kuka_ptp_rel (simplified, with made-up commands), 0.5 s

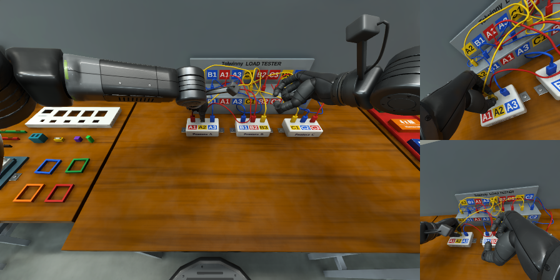R joints 130 67 -102 123 76 -47 95, 531 -162 191, 16 68 -71, 97 -23 0, 15, tips 17 25 107, 17 68 107, 7 44 74, -10 40 66, -21 39 59. L joints 124 18 -114 92 66 -63 90, 624 26 59, 7 -5 -100, -99 -8 -7, 0, tips 15 -39 124, 16 -56 125, 7 -45 63, -10 -44 56, -22 -41 51. Torso joints 140. Base. Head 0 36. Camera 195 -1 429, 65 0 -76, 0 -100 0

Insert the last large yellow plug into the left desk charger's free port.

R: PTP_REL {A1 -0.02, A2 -0.12, A3 0.00, A4 -0.19, A5 0.10, A6 0.03, A7 -0.11}
R: GRIP(15.5)
L: PTP_REL {A1 -0.66, A2 0.04, A3 -0.08, A4 -0.19, A5 -0.53, A6 0.40, A7 0.20}
